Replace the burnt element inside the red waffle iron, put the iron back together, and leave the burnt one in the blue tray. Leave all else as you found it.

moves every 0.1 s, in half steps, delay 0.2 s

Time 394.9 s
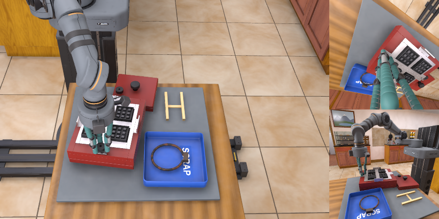C547 R463734430500600501412500548026e437637477

R499500502500610500500
R499500502499612498500
R499500502500610500500
R499500502500610500500
R501500504500610500500e495508506
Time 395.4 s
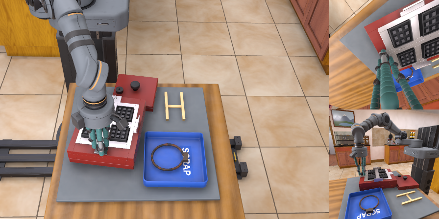C547 R463734430500600500498500600026e437638478

R501500504500612500500
R501500502499610498500
R501500502500602500500
R501500502500564500500
hold
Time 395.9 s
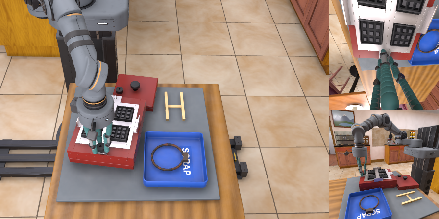C547 R463734430500600500585500553026e436640478

hold
R501500502500500500500
hold
R501500502500492500510
R501500502500454500509
R501500502500412500500
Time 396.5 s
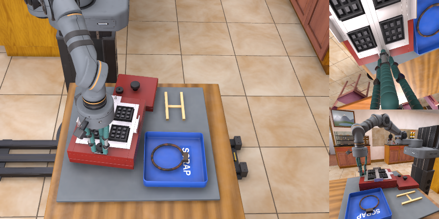C547 R463734430500600500593500536026e436640478

R500500500500392500500
R500500500500388500500
R500500500500390500500
R499500498498390501500e499502502
R499500498498390501500
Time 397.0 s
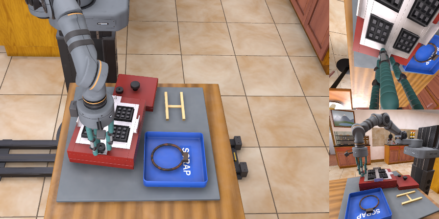C547 R463734431500600501534499594035e437638478

R500500500500390500500
R502498499500390500500
R500500500500390500500
R498500501501390502500
R500500500501390502500
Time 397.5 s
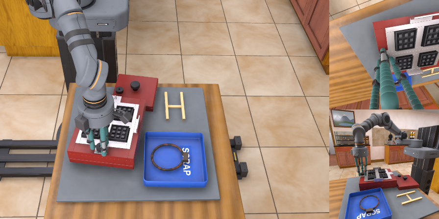C547 R463734430501600500436501577035e437637478

R502500499500388500500
R500500500500388500500e496504501
R498500501500390500500
R498500501501390502500
R502500499501390502500
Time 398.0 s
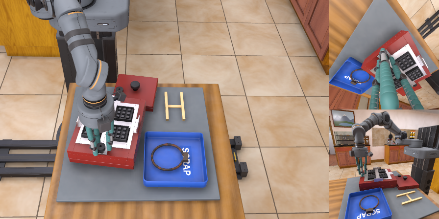C547 R463734430501600500401501483035e437637478

R502500499500390500500
R498500501500390500500
R498500501501390502500
R502500499501390502500
R502500499500390500500e496506501
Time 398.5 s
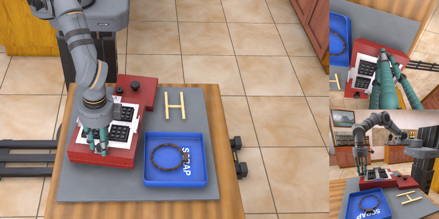C547 R463734430501600500465500406035e437636478

R500500500500390500500
R498500501500390500500
R500500500501390502500
R502500499501390502500
R500500500500388500500
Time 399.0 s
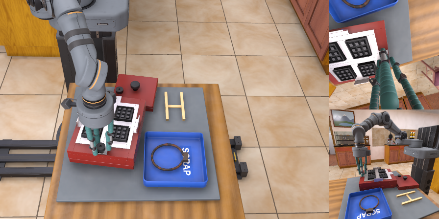C547 R463734430501600500563500422035e437636477

R498500501500404500484
R501500502500482500500
R502500499500566500500
R500500500500604500500e495506504
R501500502500610500500
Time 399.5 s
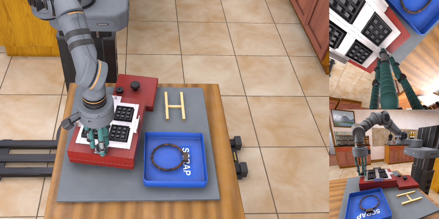C547 R463734430501600500595499469029e438636477

R501500502500610500500
R501500502500612500500
R501500502499610498490
R501500502499610498500
R500500500499612498500
